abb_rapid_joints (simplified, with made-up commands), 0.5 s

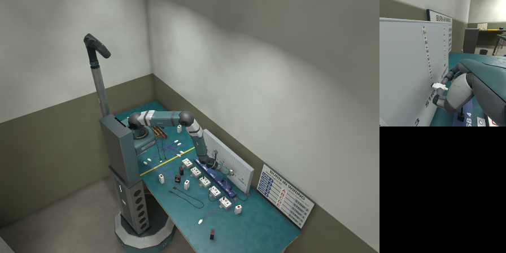R joints 56 71 95 -43 55, 457 -520 115, 68 -13 -72, -11 -99 7, 4, tips 20 32 107, 18 58 108, 6 45 63. Torso joints 819. Base. Camera -641 -1222 1617, 53 55 -65, 72 -69 1
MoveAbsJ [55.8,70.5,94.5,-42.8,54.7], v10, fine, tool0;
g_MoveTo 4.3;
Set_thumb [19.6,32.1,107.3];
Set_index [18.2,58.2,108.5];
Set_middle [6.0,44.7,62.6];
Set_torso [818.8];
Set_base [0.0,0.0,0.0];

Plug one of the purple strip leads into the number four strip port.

MoveAbsJ [55.2,70.7,93.7,-42.4,54.7], v20, fine, tool0;
g_MoveTo 0.0;
Set_thumb [19.2,50.2,97.2];
Set_index [22.2,40.3,96.5];
Set_middle [6.0,45.2,62.3];
Set_base [-0.1,0.0,-0.1];
